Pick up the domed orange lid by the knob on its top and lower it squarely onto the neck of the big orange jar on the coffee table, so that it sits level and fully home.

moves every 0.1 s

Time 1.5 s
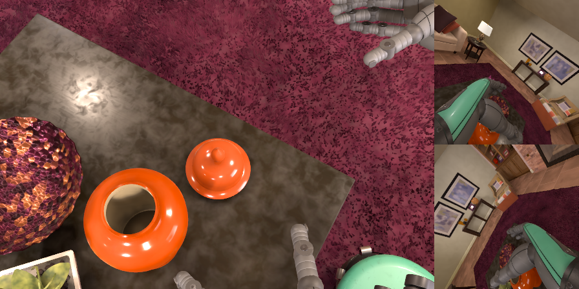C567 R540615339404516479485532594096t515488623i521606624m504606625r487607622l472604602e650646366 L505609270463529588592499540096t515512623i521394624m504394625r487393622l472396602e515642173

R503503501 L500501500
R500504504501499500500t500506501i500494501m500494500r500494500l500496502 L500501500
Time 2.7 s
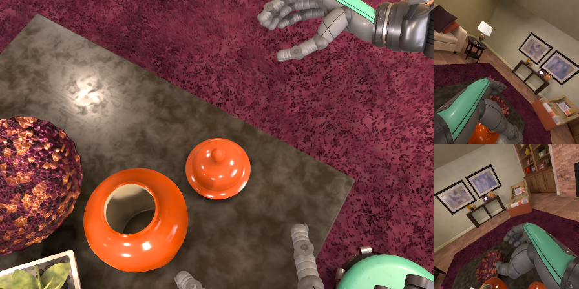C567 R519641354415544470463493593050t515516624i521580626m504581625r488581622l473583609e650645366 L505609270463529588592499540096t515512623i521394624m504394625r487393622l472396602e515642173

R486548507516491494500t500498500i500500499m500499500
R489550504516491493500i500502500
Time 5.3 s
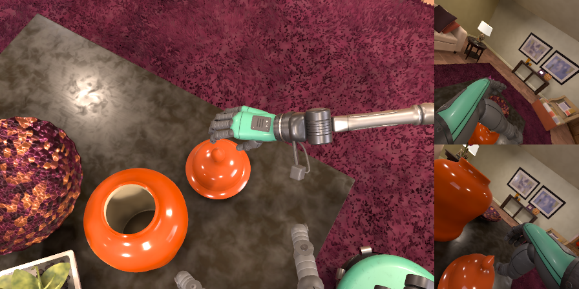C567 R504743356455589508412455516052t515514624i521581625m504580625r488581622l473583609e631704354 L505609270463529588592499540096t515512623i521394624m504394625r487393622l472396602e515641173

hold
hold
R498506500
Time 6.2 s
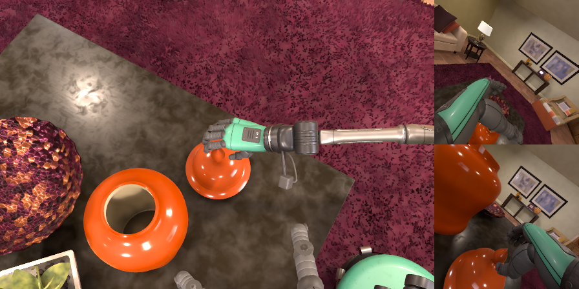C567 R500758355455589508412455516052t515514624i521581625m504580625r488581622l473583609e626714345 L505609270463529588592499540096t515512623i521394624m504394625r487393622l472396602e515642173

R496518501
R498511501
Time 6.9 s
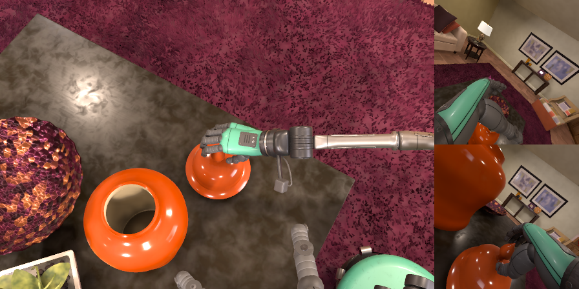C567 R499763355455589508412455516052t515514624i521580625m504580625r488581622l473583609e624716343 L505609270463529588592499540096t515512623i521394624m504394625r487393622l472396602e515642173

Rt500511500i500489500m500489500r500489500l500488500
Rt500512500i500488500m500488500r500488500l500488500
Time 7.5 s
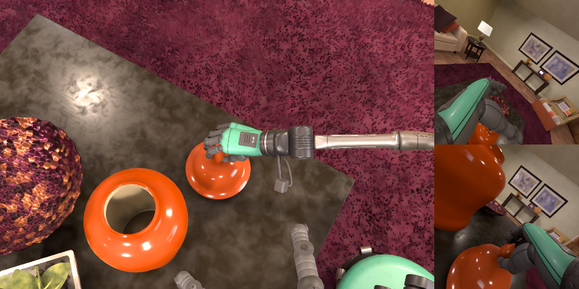C567 R499763355455589508412455516027t515526624i521567625m504568626r488565622l472566609e624716343 L505609270463529588592499540096t515512623i521394624m504394625r487393622l472396602e515642173

Rt502517494i500492497m500495497
R499499500t501512496i500494498m500496498
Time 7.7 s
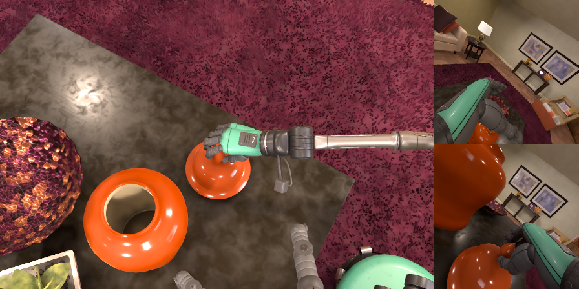C567 R499764355455589508412455516025t516528624i521566625m504568625r488564622l472565609e624716343 L505609270463529588592499540096t515512623i521394624m504394625r487393622l472396602e515642173

R499495501t501513496i499492498m500494498r500497500l500498500
R500488500t500513497
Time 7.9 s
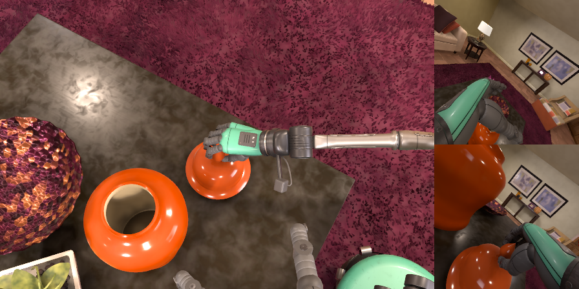C567 R499763356456589508412455516025t516527624i521566625m504568625r488564622l472565609e624716343 L505609270463530588592499540096t515512623i521394624m504394625r487393622l472396602e515642173

R500480500t501516496i499492498m501493499
R500474500t501519495i500491498
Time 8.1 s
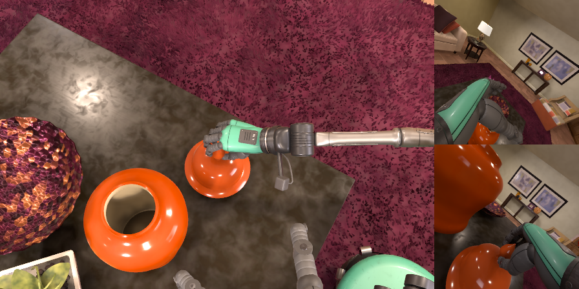C567 R498758356455589508412455516024t516527624i521564624m504568626r488561622l472564609e624715344 L505609270463529588592499540096t515512623i521394624m504394625r487393622l472396602e515642173

R500466500t501522493i500490497m501493498
R500467499500499500500i500493498m500491496
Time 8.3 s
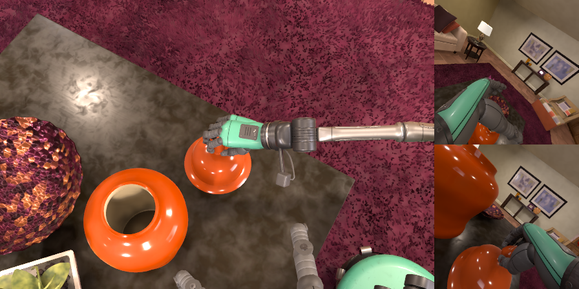C567 R498751356455589508412455516018t517530623i521559623m504568626r487562622l472564609e625713347 L505609270463529588592499540096t515512623i521394624m504394625r487393622l472396602e515642173

R500477500t500520494m500488496r500495498l500498500
R500489500t498516495i500498500m500488496r501493497
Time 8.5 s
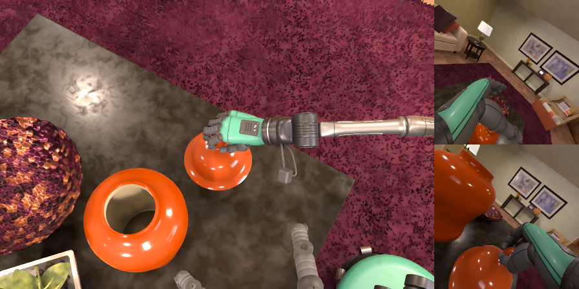C567 R498747355455589507412455515012t519534623i521556622m504566625r487563622l472563609e626711349 L505609270463529588592499540096t515512623i521394624m504394625r487393622l472396602e515642173

R500495500t497514496i500496500r501492497l500498500
Rt494514495i500496499l500498500
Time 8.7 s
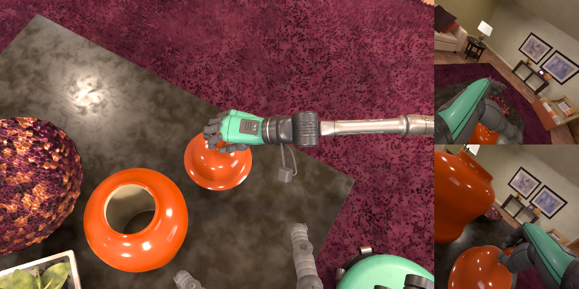C567 R498747355456589507412455515012t520533623i521555623m504565625r487561621l472561609e626710349 L505609270463530588592499540096t515512623i521394624m504394625r487393622l472396602e515642173

Rr501495498
hold
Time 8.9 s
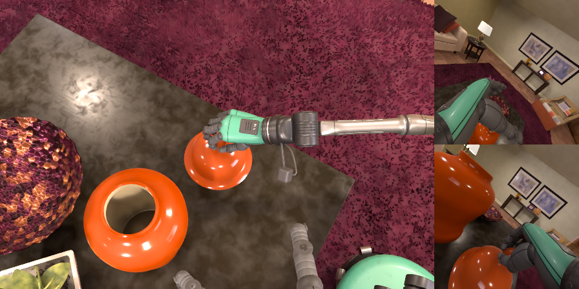C567 R498747355455589507412455515011t520533623i521553622m504565625r487561621l472561609e626710349 L505609270463530588592499540096t515512623i521394624m504394625r487393622l472396602e515642173

Rt493515495
hold
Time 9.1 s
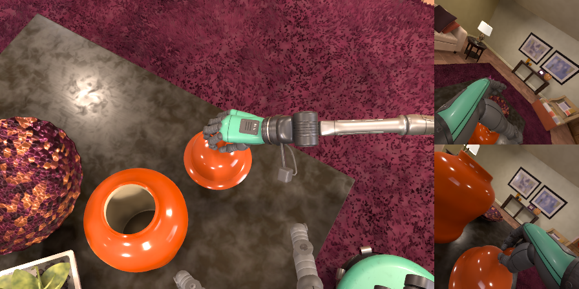C567 R498747355455589507412455515011t519533623i521553622m504565625r487561621l472560609e626710349 L505609270463529588592499540096t515512623i521394624m504394625r487393622l472396602e515642173

R500500500501500501500t492516494
hold
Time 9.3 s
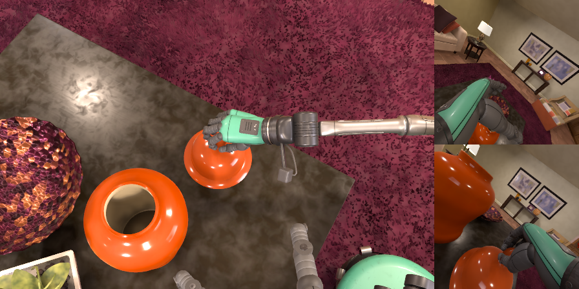C567 R498747355455589507412454515011t519533624i521552622m504565625r487561621l472560609e626710349 L505609270463529588592499540096t515512623i521394624m504394625r487393622l472396602e515642173

hold
hold
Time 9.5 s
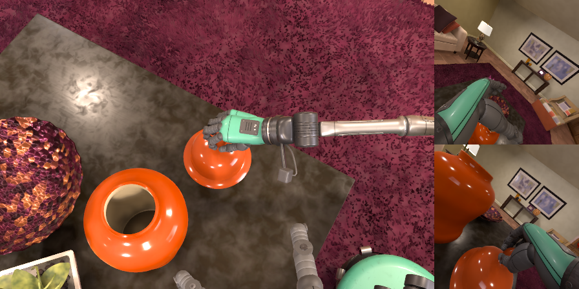C567 R498747355455589508413454515011t518533623i521552622m504565625r487562622l472560609e626711349 L505609270463529588592499540096t515512623i521394624m504394625r487393622l472396602e515642173

R500505499501500499500t492516494
R500512499
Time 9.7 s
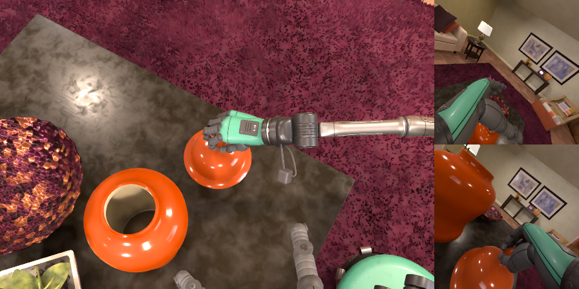C567 R498748355455589508412455515011t518533624i521552622m504565625r487562622l472560609e626711349 L505609270463529588592499540096t515512623i521394624m504394625r487393622l472396602e515642173

R500521500502500498500r502494498
R500526500503500498500e496507491
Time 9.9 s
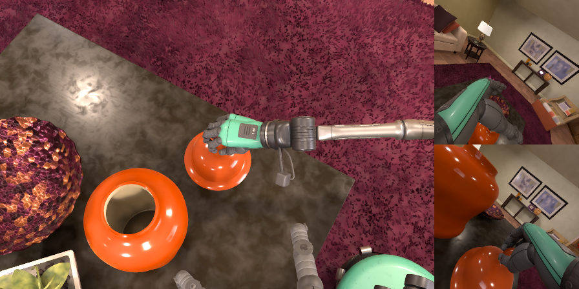C567 R498752355456589509412455515011t517533624i521552622m504565625r487562622l472560609e625712348 L505609270463530588592499540096t515512623i521394624m504394625r487393622l472396602e515642173

R500528499504500498500t492515494e495510488
R500526499504500498500e496511486
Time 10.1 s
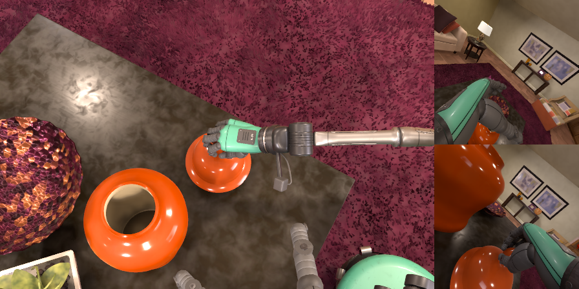C567 R498758355458590511411456513011t517532624i521552622m504565625r487562622l472560609e624714345 L505609270463529588592499540096t515512623i521394624m504394625r487393622l472396602e515641173

R500518499t491516494e497508490
R500510500501500499500e499503496
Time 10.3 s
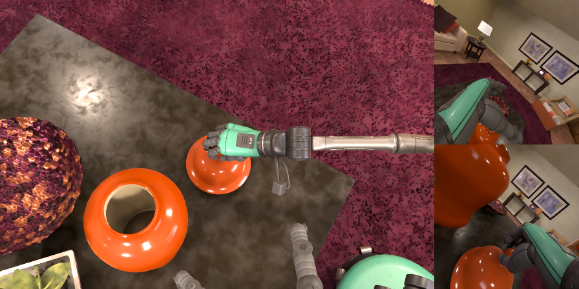C567 R498763355459590513411457513012t516532624i521552622m504565625r487563622l472560609e623717342 L505609270463530588592498540096t515512623i521394624m504394625r487393622l472396602e515642173

R501505500e500501499
R501507499t495512496m501493497r501494498
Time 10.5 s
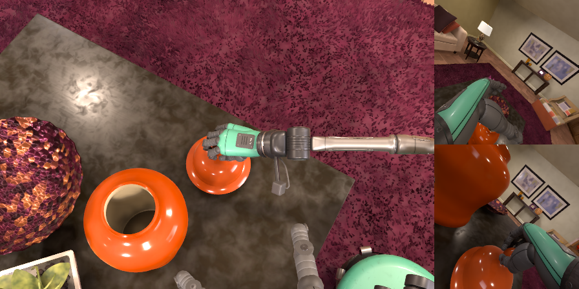C567 R498763356459590513410457512012t516532623i521552622m504566625r487564622l472560609e622717341 L505609270463529588592499540096t515512623i521394624m504394625r487393622l472396602e515642173

Rt498504499m500497499r500497499
R501506499t501499500i500501500m499500500r500499500l500501500
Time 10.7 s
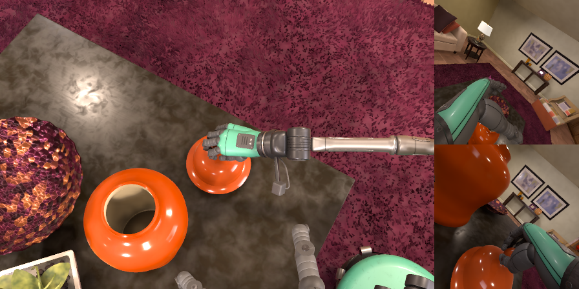C567 R498763356459590513411457512012t516533623i521552622m504566625r487564622l472560609e622717341 L506609270463529588592499540096t515512623i521394624m504394625r487393622l472396602e515642173

Rt501498500i500502500m500501500r501500500l500502500
Rt500497500i500503500m500502500r501501500l500503500
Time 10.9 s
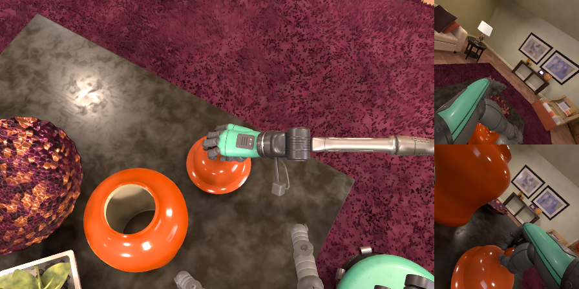C567 R498764356459590513410457512014t516531623i521554622m504567625r487565623l472562609e622717340 L505609270463529588592499540096t515512623i521394624m504394625r487393622l472396602e515642173

Rt500496500i500503500m500502500r501502499l500503500
Rt500493501i500508502m500505500r500504499l500507500
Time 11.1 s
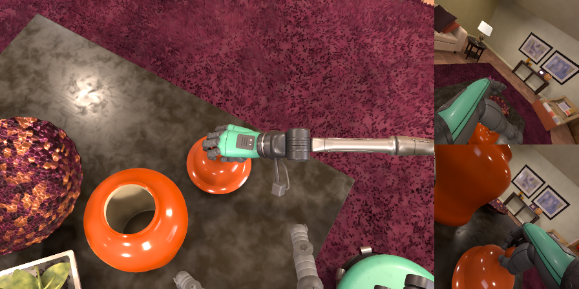C567 R498764355459590513410457512018t516529623i521556622m503568626r487567622l472564609e622718340 L505609270463529588592499540096t515512623i521394624m504394625r487393622l472396602e515642173

Rt500489501i500516503m500509500r500511499l500512501
Rt499490501i500516503r501511499l500512500
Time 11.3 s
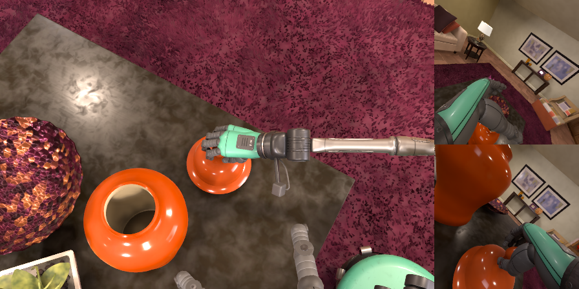C567 R498764355459590513410458512028t516524624i521562623m504572626r487571622l472569610e622718340 L505609270463529588592499540096t515512623i521394624m504394625r487393622l472396602e515642173

Ri500512502m500504500r500507499l500509500
Ri500506501r500501500
